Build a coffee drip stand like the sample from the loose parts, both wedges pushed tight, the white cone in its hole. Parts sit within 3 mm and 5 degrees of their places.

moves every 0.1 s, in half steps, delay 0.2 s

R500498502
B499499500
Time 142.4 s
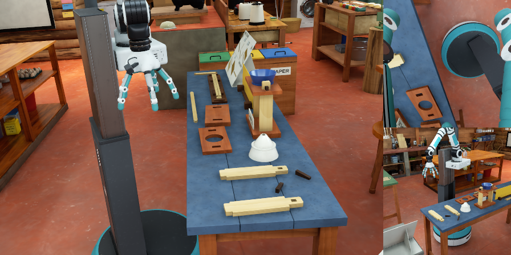C524 R457591521500600500463500593158t500410647i585472647m553573647r447573647l415472647e442462597

B497496500
B495491500
B492487500
B489483500
B486479500
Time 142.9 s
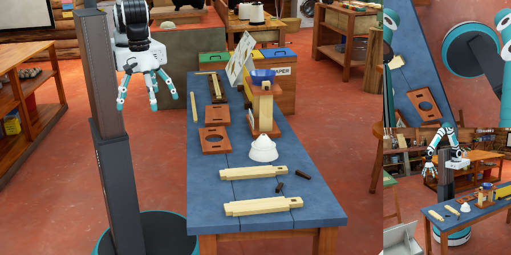C524 R456591518500600500463500593158t500410647i585472647m553573647r447573647l415472647e441462593

B483475500
B481472500
B480469500
B478465500
B476463500
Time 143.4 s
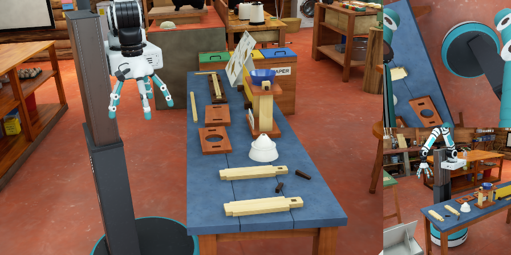C524 R453591501500600500463500593158t500410647i585472647m553573647r447573647l415472647e438462576

B474461500
B473459501
B472457501
B472456500
B471455500
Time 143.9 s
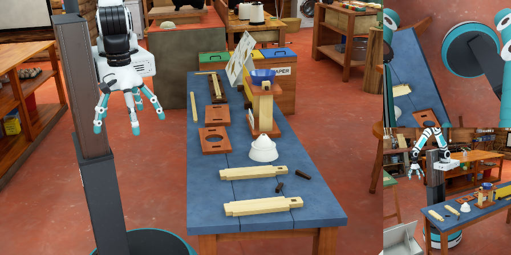C524 R448591475500600500463500593158t500410647i585472647m553573647r447573647l415472647e433462550

B471455500
B471456500
B471456500
B472457500
B473458500
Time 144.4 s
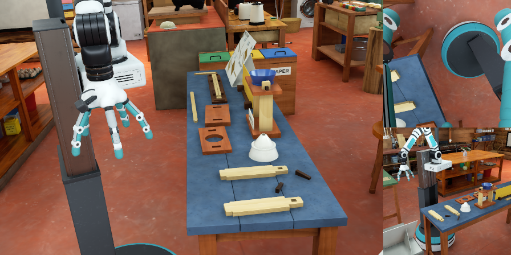C524 R442591446500600500463500593158t500410647i585472647m553573647r447573647l415472647e427462522

B474460500
B475462500
B477465500
B479468500
B481471500
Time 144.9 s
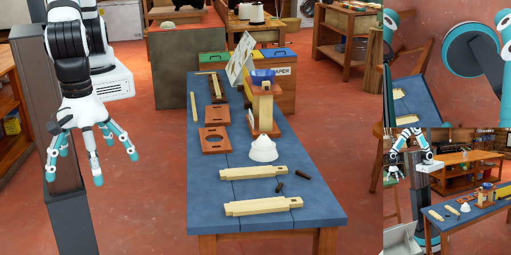C524 R437591421500600500463500593158t500410647i585472647m553573647r447573647l415472647e422462496

B483475501
B486478501
B489482500
B491486500
B493490500
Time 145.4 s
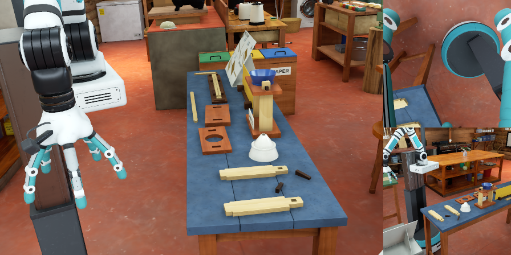C524 R434591405500600500463500593158t500410647i585472647m553573647r447573647l415472647e419462481

B496494500
hold
hold
R515506509496492498500t500501500i499500500m499499500r501499500l501500500
R528516513492482497500t500504500i496501500m497496500r503496500l504501500
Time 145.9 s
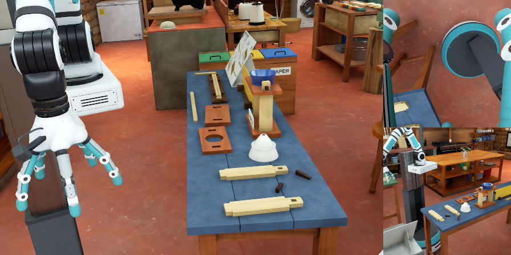C524 R433591402500600500463500593158t500410647i585472647m553573647r447573647l415472647e418462477

R540524520488476497500t500508500i493503500m496494500r504494500l507503500
R549528525484470498500t500510500i491503500m495492500r505492500l509503500
R553528527481468496500t500510500i490503500m494492500r506492500l510503500
R553528529481468496500t500508500i496501500m498497500r502497500l504501500
R553530529481468496500i496501500m498497500r502497500l503501500
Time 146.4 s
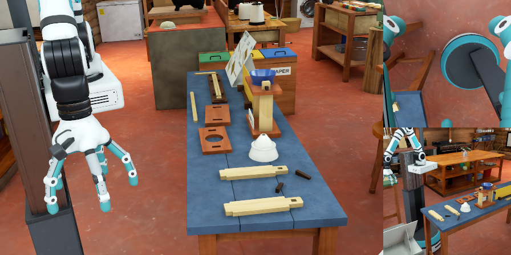C524 R445598407504599488442512581142t500421647i575476647m547564647r453564647l425476647e421461480

R553530531481466496500t500498500m498498500r502498500l503501500
R554530533481466496500t500499500
R554528533481466496500t500498500i500501500m500500499r500500499l500500499
R554528533483468496500t500506501i491503501m495493501r505493501l508503501
R554528535483468496500t500501500i500500499m500499500r500499500l500500499
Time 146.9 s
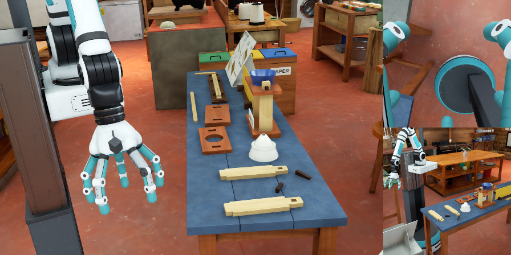C524 R460606414513596474420526555134t500424647i572477647m544560647r456560647l429477647e426462481

R554528537484466498500t500503500i497501500m498497501r502497501l504501501
R554528539484466498500t500499499i503499499m502503499r498503499l497499499
R556528540484466498500
R556526540486466499500
R554528541486464499500
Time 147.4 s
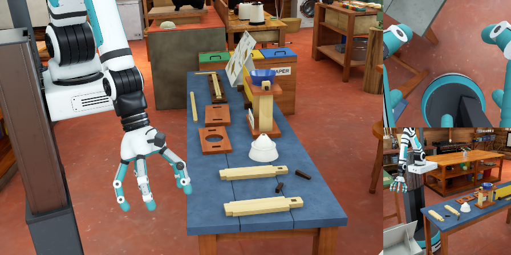C524 R475614423525590465408533522131t500426647i569477647m543559647r457559647l431477647e435465479

R553528543486464499500
R551528545488464501500
R551528545490464503500
R551530545490464503500
R549530545490464505500
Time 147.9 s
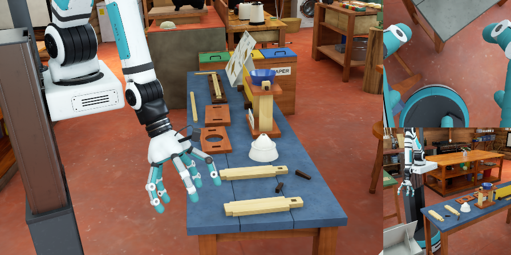C524 R490622434535587465406532486133t500426647i570477646m544560646r456560646l430477646e447470477

R547530547493464507500
R547530547495464507500
R547532547495462507500
R547532547495464509500
R545532548495464511500
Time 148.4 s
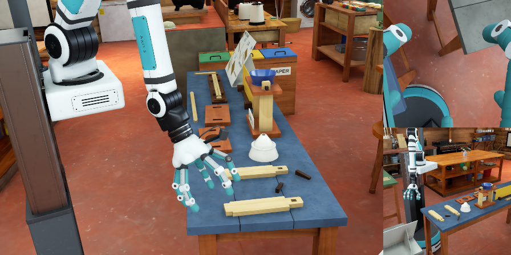C524 R504631447540587471415524453133t500426647i570477646m544560646r456560646l430477646e460477478

R545532548497464512500
R545532548497464514500
R543532548497466514500
R541532548500466516500
R541532548500466516500
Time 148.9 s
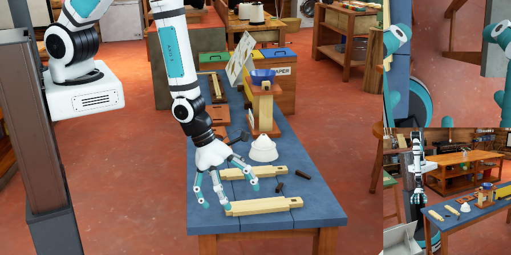C524 R517641461537591481434512426133t500426647i570477646m544560646r456560646l430477646e471485483

R541530548500466516500
R539530548502468518500
R537530548502468518500
R537530546500466518500
R537530548500466518500
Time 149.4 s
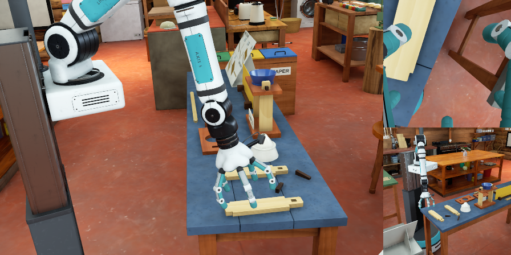C524 R528650474525596492459503409133t500426647i570477646m544560646r456560646l430477646e481493489

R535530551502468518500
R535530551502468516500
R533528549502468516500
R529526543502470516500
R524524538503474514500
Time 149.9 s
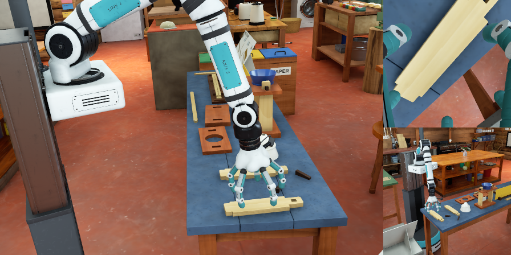C524 R538659487510600498490499401133t500426647i570477646m544560646r456560646l430477646e489504497

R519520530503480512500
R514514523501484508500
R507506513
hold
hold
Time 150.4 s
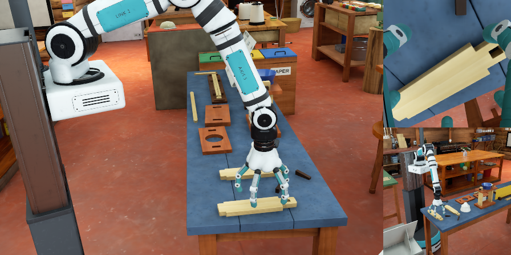C524 R543664495500600500508500400133t500426647i570477646m544560646r456560646l430477646e493512501

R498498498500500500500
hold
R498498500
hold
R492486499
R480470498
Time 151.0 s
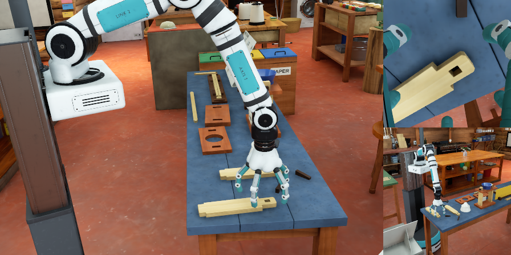C524 R543664495500600500508500400133t500426647i570477646m544560646r456560646l430477646e493512501

R460468500
R438480502
R428496503500498500500
R432508503
R448518503
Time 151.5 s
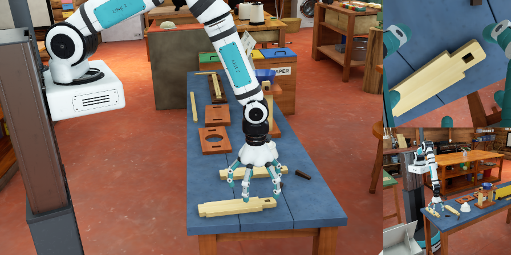C524 R533659495500600500508500400133t500426647i570477646m544560646r456560646l430477646e489503501

R464526502500498502500
R480522500
R492510499
hold
R498498500
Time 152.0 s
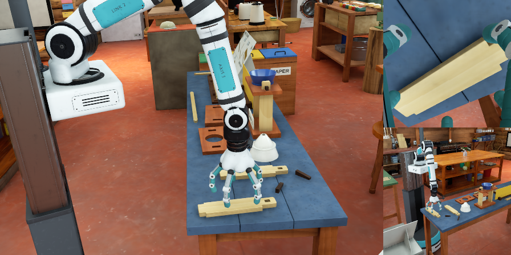C524 R522664496499600500509500400133t500426647i570477646m544560646r456560646l430477646e490505500

hold
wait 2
R496496498
hold
hold
R500500500
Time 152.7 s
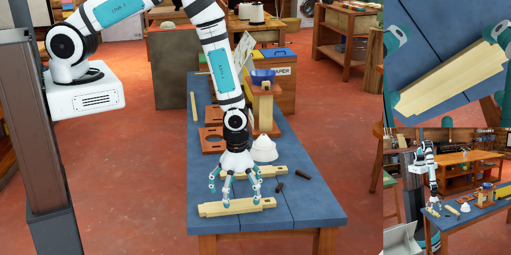C524 R522664495499600500509500400133t500426647i570477646m544560646r456560646l430477646e490505500

R498512500
R498524500502500498500
R498528500
R496524498
R496520498
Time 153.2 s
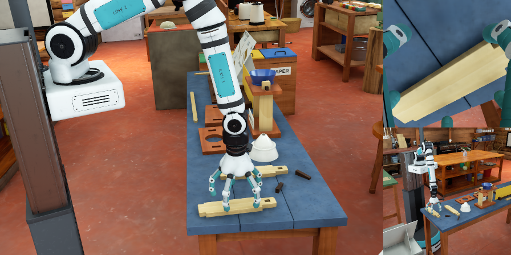C524 R522668496500600501509501400133t500426647i570477646m544560646r456560646l430477646e492508500

R500518500
R498512500
hold
hold
Rt500504500i498501500m499498500r501498500l503501500
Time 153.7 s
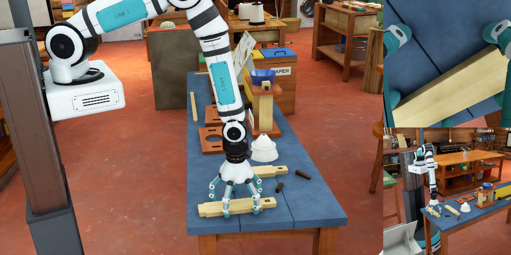C524 R522673495500600501509501400133t500426647i570477646m544560646r456560646l430477646e493512499

Rt500507500i495502500m497495500r503495500l506502500
Rt500510500i491503500m495493500r505493500l509503500
Rt500510500i490503500m493491500r507491500l510504500
Ri489503500m493491500r507491500l511504500
Rt500504500i495502500m497495500r503495500l506502500
Rt500504500i495502500m500499500r500499500l505502500
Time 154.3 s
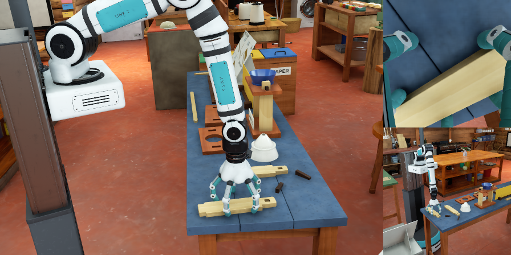C524 R522672495500600501509501400110t500438647i560481646m537551646r463551646l441481646e493512499

Rt500494500i498501500m499498500r501498500l502501500
Rt500497500i493503500m495493500r505493500l507503500
Rt500502500i487505499m491487499r509487499l514505499
Rt500511500i480507498m487482498r513482498l520507498
Rr512483498
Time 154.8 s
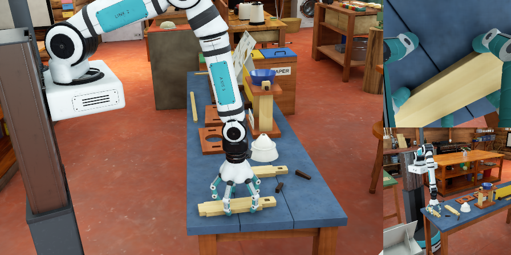C524 R522672495500600501509501400106t500437647i554480646m535549646r465549646l447481646e493512499

Ri489508498r509485498l511508498
Rt500498500i510501501m504500501r496500501l489501501
Ri514502501m505500500r495500500l485502501
Ri515503501m506500500r494500500l484502501
Ri511504500r495499500l488504500
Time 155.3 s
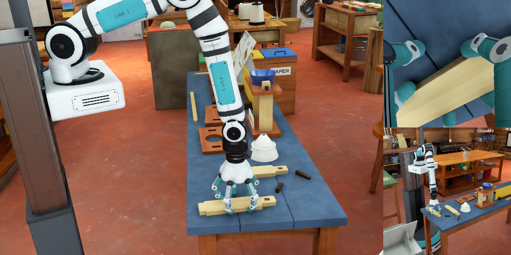C524 R522672495500600501509501400097t500444647i549478647m531547647r469547647l451478646e493512499

Ri508506500m503498500l492505500
R500494500i505507500r498497500l495507500
R500474502m502497500
R498452504i501506500m501495500l499506500
R499436514500498500500r500495500l500506500
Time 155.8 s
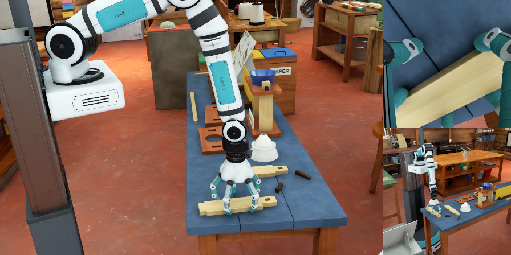C524 R522670496500600501509501400103t500443647i559481647m535549647r465549647l441481647e492510500

R500432524502496500500i499506500m500494500r500494500l501506500
R501444528504494500500i499506500m500493500r500493500l502506500
R501460526504494500500i498506499m499492500r500492499l503506499
R500478516i497506499m499491500r501492499l504506499
Ri496506499r501491499
